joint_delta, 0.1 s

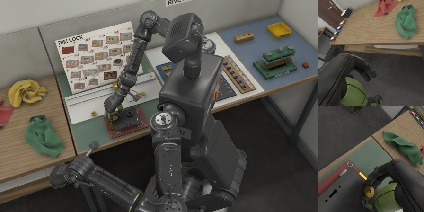R joints 93 24 -126 112 38 -31 64, 398 10 872, 0 0 -100, 54 84 0, 20, tips 15 31 125, 24 66 126, 6 67 126, -10 40 66, -22 39 59. L joints 87 119 -74 123 95 -63 6, 300 484 1101, 0 -1 -100, -100 0 0, 36, tips 15 -21 125, 24 -72 126, 6 -72 126, -10 -40 66, -22 -39 60. Torso joints 470. Base. Camera -233 861 2169, 27 -59 -76, -92 -39 -2

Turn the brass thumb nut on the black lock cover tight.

R462508543519466406570483t501512496i499493498m500493497r500500498l500500500 L500500499499500500499501i500500500m500500500r500500500l500500500 B500500500
